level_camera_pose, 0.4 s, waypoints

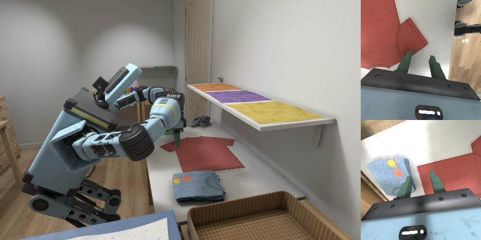R -22 424 906, 1 100 1, -16 -1 99, 45. L -114 477 1205, 0 100 0, -99 0 15, 45. Base. Camera 598, 0 33 95, 100 1 0
R494606477501600501484499599045 L472619551500600500401500515045 B500500500

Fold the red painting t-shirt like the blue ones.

R503627481544589509482499598042 L474630550500600500401500511042
